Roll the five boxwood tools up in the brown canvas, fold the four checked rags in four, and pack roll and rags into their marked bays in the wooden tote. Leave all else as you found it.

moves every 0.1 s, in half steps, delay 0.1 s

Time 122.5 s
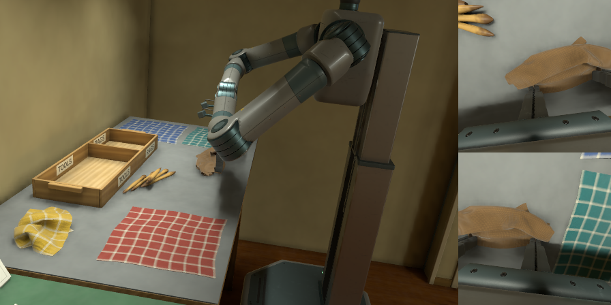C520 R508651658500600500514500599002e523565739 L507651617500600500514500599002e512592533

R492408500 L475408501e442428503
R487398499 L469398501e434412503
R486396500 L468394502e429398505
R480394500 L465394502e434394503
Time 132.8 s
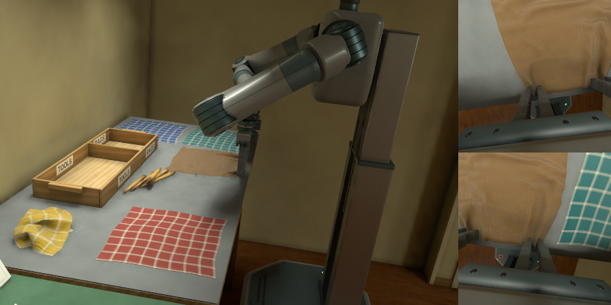C520 R533651656500600500514500599017e528573739 L527652614500600500514500599016e500576535

R503500511 L500498486
R505500513501500501509e502490513 L500498486500500500508
R505498513 L498500487
R503498514500500500508 L498500487500500500509
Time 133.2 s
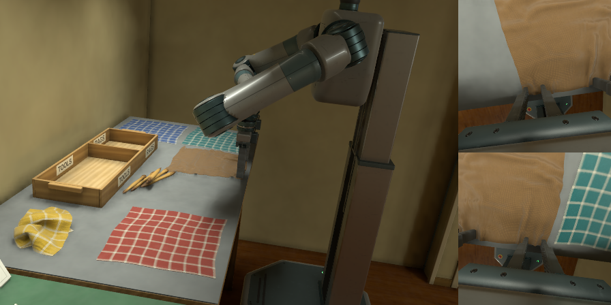C520 R533652657500600500513500599034e529572741 L527651612500600500514500599033e500576532

R503498514500500500500 L500500486
R503498514 L500498486
hold
hold
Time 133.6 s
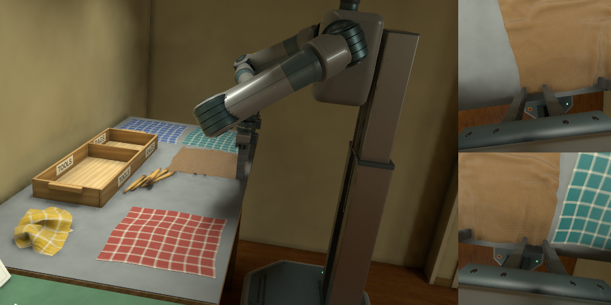C520 R533652660500600500514500599042e529571742 L526651610500600500514500599042e501575530

hold
hold
R501470501 L501470499
R500442503500498500500 L496442496500502500497
R499432507500488500500 L480428489500514500500
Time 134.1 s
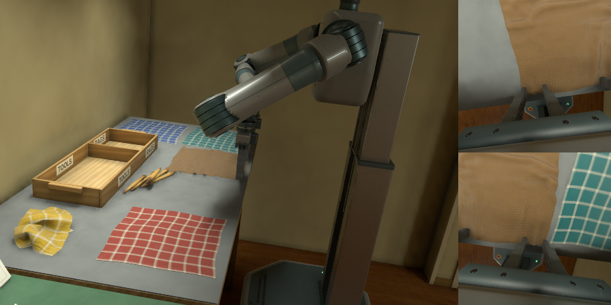C520 R533651660500600500513500599042e530570743 L526651610501600500514500599042e501575530

R497442511500474500500 L463432481500526500500e471430478
R496460513500462500500 L444448472500540500500
R496472513500452500497 L433460466500546500500
R496480513500448500500e486456509 L424468464500550500500
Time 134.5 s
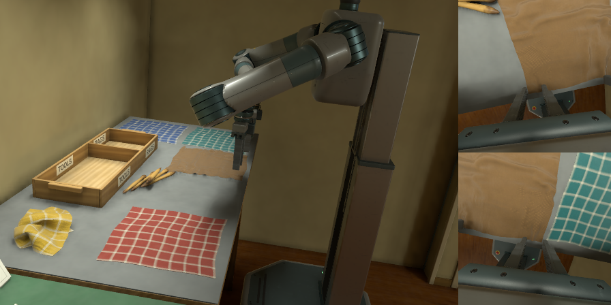C520 R533642661500600500504500600042e527564745 L522641607500600500524500597039e497566527

R497484511500446500500e486456509 L421472461500552500500
R498486514500446500500 L421472461500554500500
R496486516500446500500 L421474461500554500500
R496486516500448500500 L420472462501554501500
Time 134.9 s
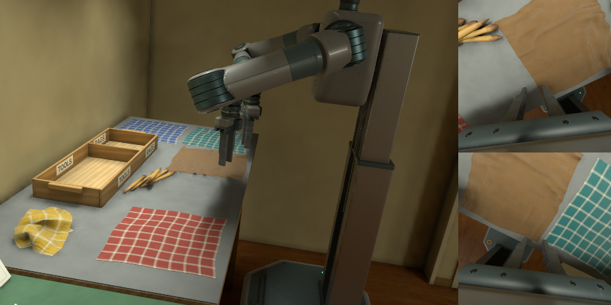C520 R532639663500600500477500597039e526558746 L510637602501600500548500587039e496555520

R496486516500448500497 L418474461500554503497
R496488516500448500500 L418474461500554503500
R496488516500446500500 L420474462499554501500
R496488516500446500500 L420474462500554500500
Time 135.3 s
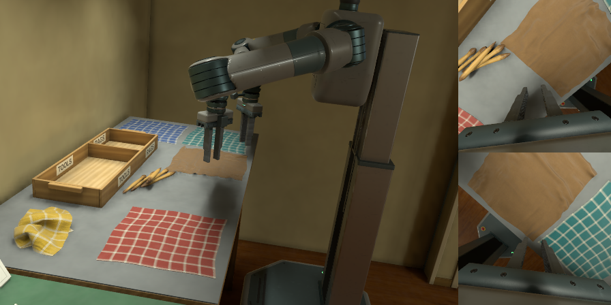C520 R531638666500600500451500587036e525553748 L498633596500600500571500570036e496547513

R496488516500446500500e493460507 L420474462500554500500e504452479
R496488516501448501500 L418478464500554500500
R496486516500448500497 L417482465500554500500
R495484517500448500500 L416490470499554501500
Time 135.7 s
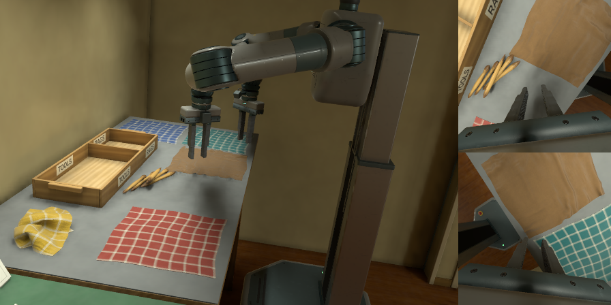C520 R530636668500600500429500570036e524548750 L485630591500600500588500548036e497540509

R493482519500450500496 L414494474500554503500
R495482520500450500500 L413500478500554503500
R495482520500452500500 L413504478501554501497
R496482518500452500500 L412504480500554500497
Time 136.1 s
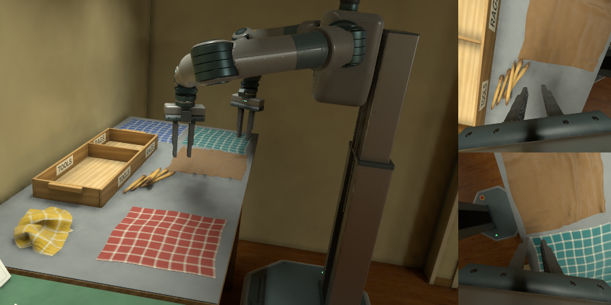C520 R529634671500600500413500549032e524542752 L472629586500600500598500522036e497537509

R498484517500452500500 L413506481500552500500
R499484516500456500500e500462508 L420504482499550501500e486494526
R498486514500462500497 L430504483500542503500e488496522
R499490510500474500497 L453502488500530503500e492496514
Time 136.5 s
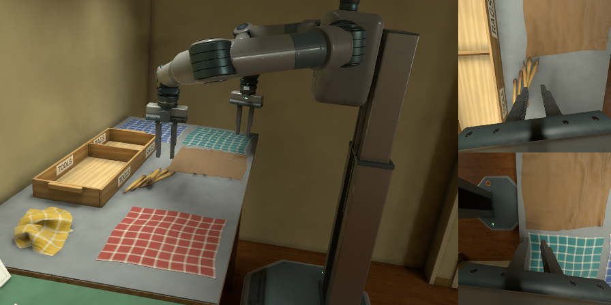C520 R528631673500600500403500525032e525537754 L459630583501600500600499494033e495536511

L474500492
hold
hold
hold
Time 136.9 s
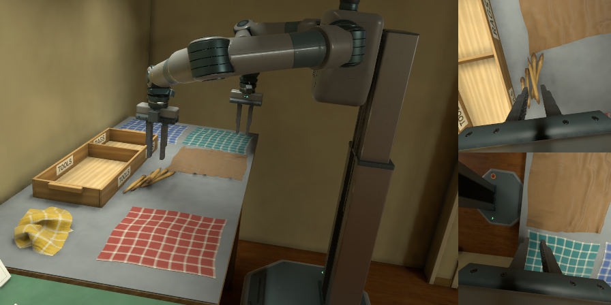C520 R528630675500600500401500514029e525534754 L453630582500600500598500482033e494535512

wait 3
L501510496493494502497
L500522492486490503495
L498540487480486503500
L498554484477484503500
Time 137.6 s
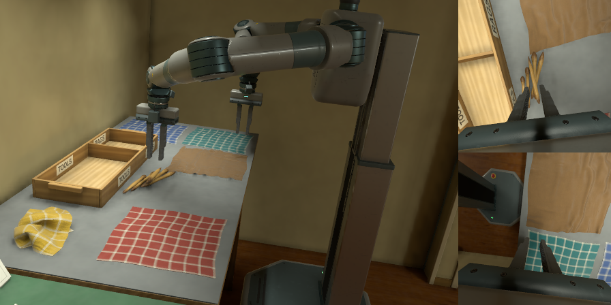C520 R528630675500600500401500514029e525534754 L453631581499600498599500483028e494536514

L498562484
L501564487490492502500
L501560487
L503550491
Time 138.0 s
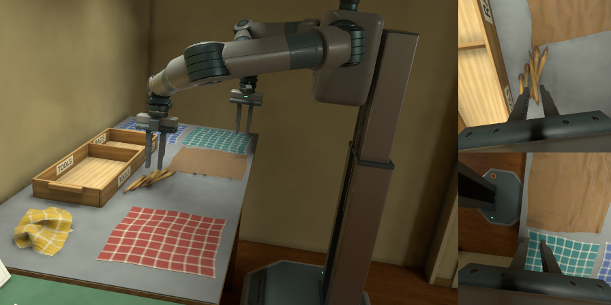C520 R528630675500600500401500514029e525534754 L452640579499599488600500490028e492540519

L500534494
hold
hold
hold
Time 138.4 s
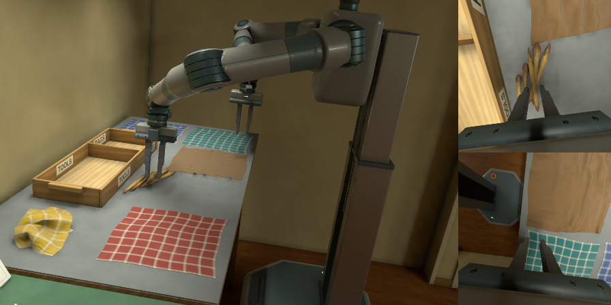C520 R528630675500600500401500514029e525534754 L452647578499599488600500491028e492544520

hold
L503498500500500500472
hold
hold
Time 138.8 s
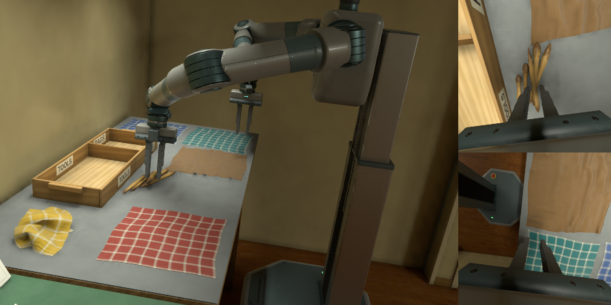C520 R528630675500600500401500514029e525534754 L452647578499599488600500491026e492544520

hold
hold
hold
L503480500e497484500
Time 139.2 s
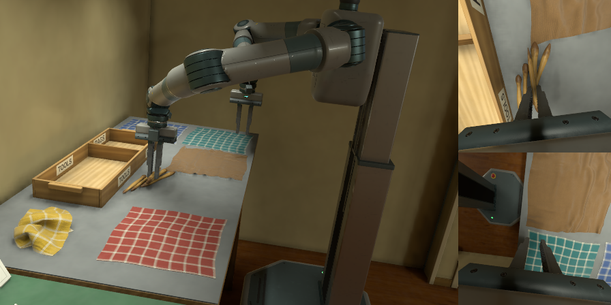C520 R528630675500600500401500514029e525534754 L452647578499599488600500491011e492544520

L507460501
L516436507
L527428518
L551442543503500500500
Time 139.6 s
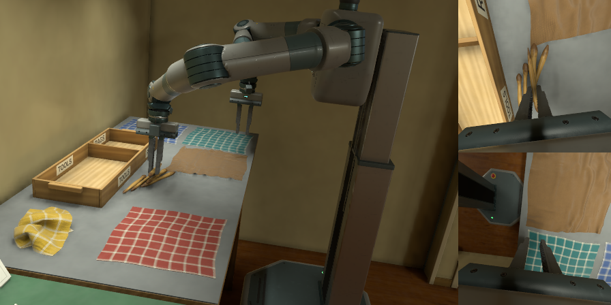C520 R528630675500600500401500514029e525534754 L453642579498599488600500491011e492541519

L572462569506502500500
L590486588
L597498598507504498500e483512544
L602506602
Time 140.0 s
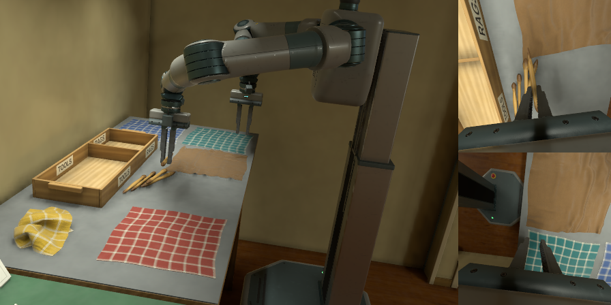C520 R528630675500600500401500514029e525534754 L463636588498599490599501490011e492538519

L602508602507502498500
L602508602507502498500
L602508602508502497500
L602508602508502497500
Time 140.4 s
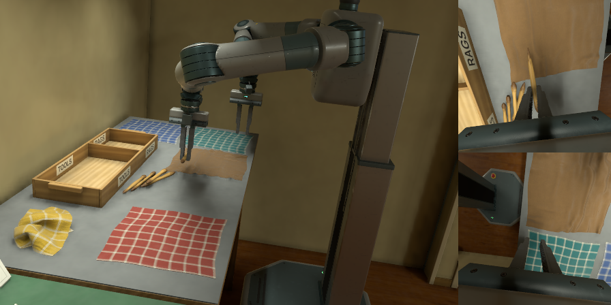C520 R528630675500600500401500514029e525534754 L476637602498600492599501489011e489541528

L602510602507502498500
L603510604507502498500e487534584
L602510602507502498500
L596518594507504498500
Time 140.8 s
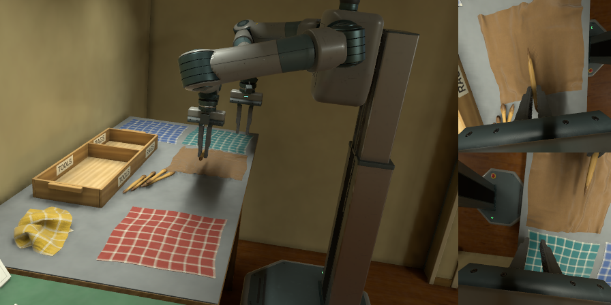C520 R528630675500600500401500514029e525534754 L493639619499600496599500488011e487547539

L581528580507502498500
L559540557
L536550534
L519552515
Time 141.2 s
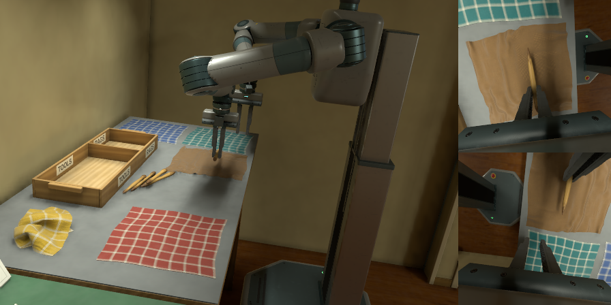C520 R528630675500600500401500514029e525534754 L504643631500600499599500487011e486553551

L507548504
L503532500
hold
hold
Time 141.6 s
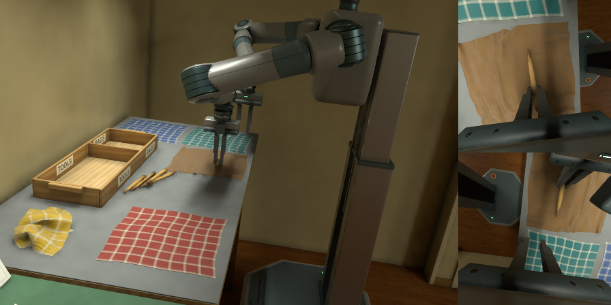C520 R528630675500600500401500514029e525534754 L506650632500600500599500487011e488559553

hold
L501500499
hold
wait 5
L501498499500500500510
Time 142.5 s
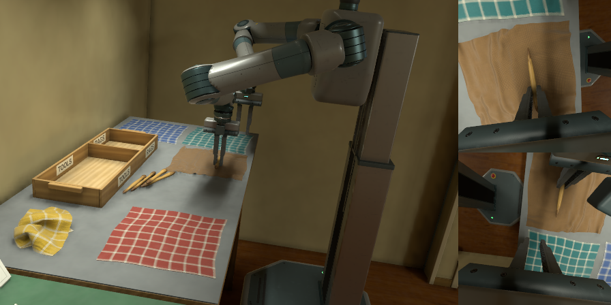C520 R528630675500600500401500514029e525534754 L506651632500600500599500487011e488559553

L501498499500500500507
hold
hold
hold
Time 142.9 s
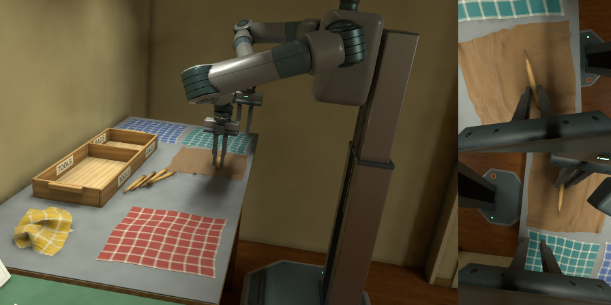C520 R528630675500600500401500514029e525534754 L506651632500600500599500487018e488559553

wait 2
L501470496
L497444492
L475428474499502501500
L451432450499504501500e487436449
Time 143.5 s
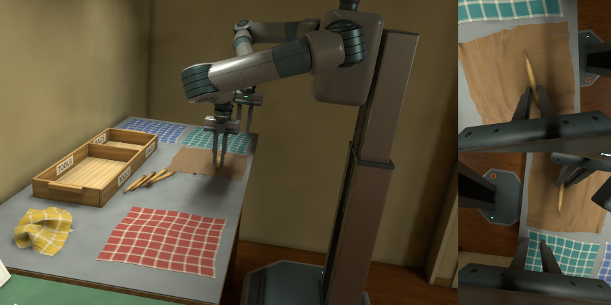C520 R528630675500600500401500514029e525534754 L505648632500600500599500487018e487558553

L427454425497504500500
L411472410497506500503
L404486403496506499500
L401492401494506500500
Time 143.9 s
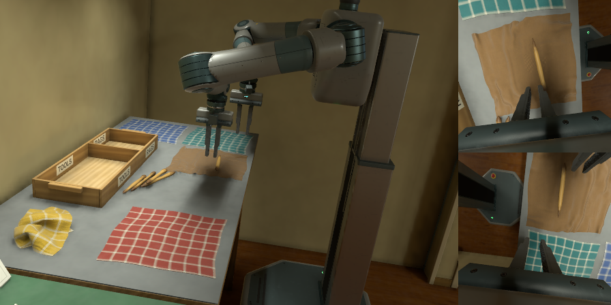C520 R528630675500600500401500514029e525534754 L496640624500600499599500485021e486549544

L400494399
L401496401496506502500
L400496399496506502500
L399496401496506502500e516474443
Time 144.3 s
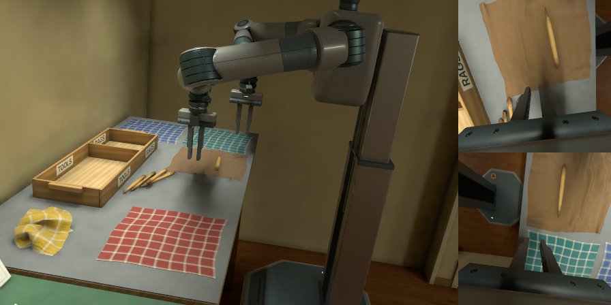C520 R528630675500600500401500514029e525534754 L481639609500600497598499482021e488544531

L399496401496506502500e514474450
L400498402496506502500
L403502402496506502500
L407510406496504502500
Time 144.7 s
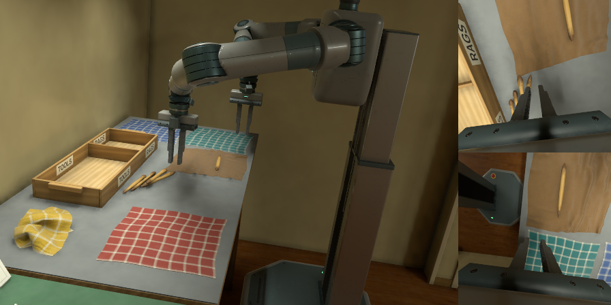C520 R528630675500600500401500514029e525534754 L466639594500600495598499479021e491540522

L429528427
L455546449
L478556471499502501500
L490554485
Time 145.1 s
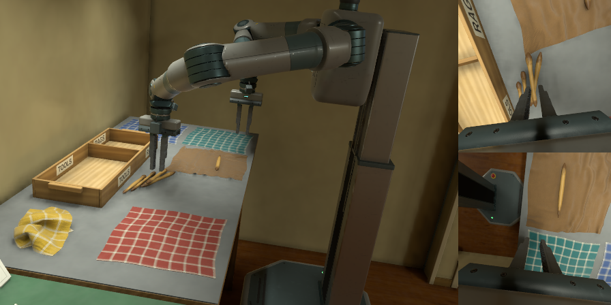C520 R528630675500600500401500514029e525534754 L454642582500600493597499477021e492541519

L497540494
hold
L501510499499500501503
hold
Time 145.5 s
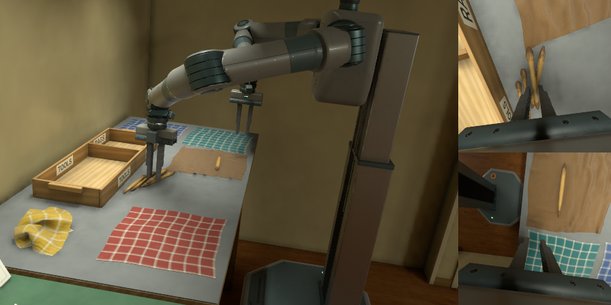C520 R528630675500600500401500514029e525534754 L452648580499600493597499476021e493545519

hold
hold
hold
hold
L500510497500500500477
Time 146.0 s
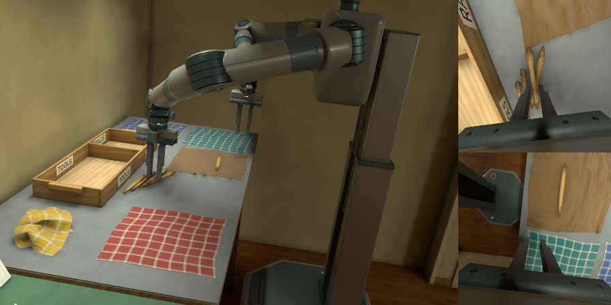C520 R528630675500600500401500514029e525534754 L452648580499600493597500476022e493545519

hold
hold
hold
hold
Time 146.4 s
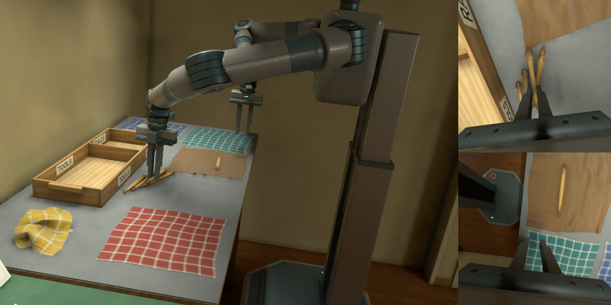C520 R528630675500600500401500514029e525534754 L452649580498600493597500476012e493545519

hold
L506488497e494490506
L508466500
L517442508
